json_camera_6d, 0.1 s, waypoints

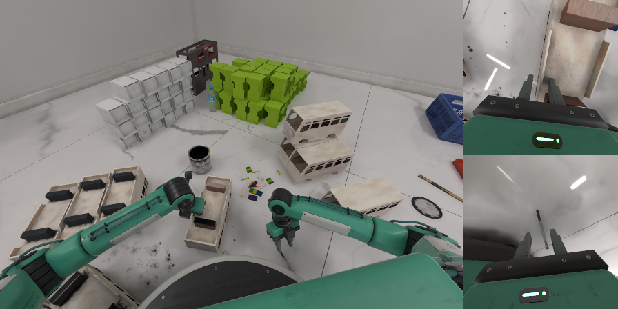R 201 347 684, 18 90 39, 91 -30 29, 40. L -148 225 708, 4 54 84, 98 13 -14, 32. Head -11 45. Camera 807, 0 -71 -71
{"right": {"position": [0.201, 0.347, 0.684], "rotation": [-0.376, -0.305, 0.875, 0.910, -0.300, 0.286], "gripper": 0.040}, "left": {"position": [-0.148, 0.225, 0.708], "rotation": [0.186, -0.829, 0.528, 0.982, 0.133, -0.137], "gripper": 0.032}, "head": [-0.199, 0.782]}

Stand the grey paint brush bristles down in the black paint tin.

{"right": {"position": [0.204, 0.359, 0.688], "rotation": [-0.373, -0.311, 0.874, 0.912, -0.298, 0.283], "gripper": 0.040}, "left": {"position": [-0.147, 0.225, 0.708], "rotation": [0.194, -0.823, 0.534, 0.980, 0.139, -0.141], "gripper": 0.000}, "head": [-0.199, 0.783]}
